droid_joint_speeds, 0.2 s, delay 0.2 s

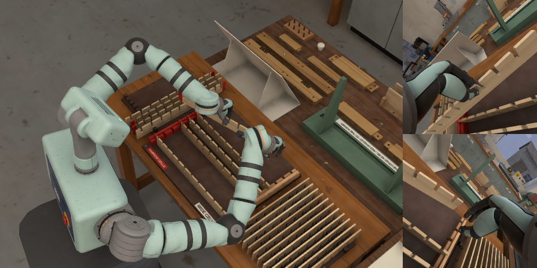R joints 70 26 -31 80 69 -106 67, 633 -83 152, 0 0 -100, 98 18 0, 20, tips 12 24 105, 18 56 106, 3 56 105. L joints 109 49 -103 98 -141 87 -100, 584 150 132, 5 3 -100, -89 -45 -5, 2, tips 13 -31 104, 18 -45 105, 4 -46 105. Torso joints 249. Base. Camera -51 -904 1585, 28 55 -78, 89 -46 0

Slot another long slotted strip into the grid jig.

[-0.09, -0.01, -0.04, 0.01, -0.11, 0.12, -0.04, 0.75, 0.000, 0.000, 0.000, 0.000, 0.000, 0.000, 0.000, 0.000, 0.000, -0.09, -0.24, 0.05, -0.24, 0.05, -0.38, -0.19, 1.00, 0.000, 0.000, 0.000, 0.000, 0.000, 0.000, 0.000, 0.000, 0.000, -0.003, 0.000, 0.000, 0.00]
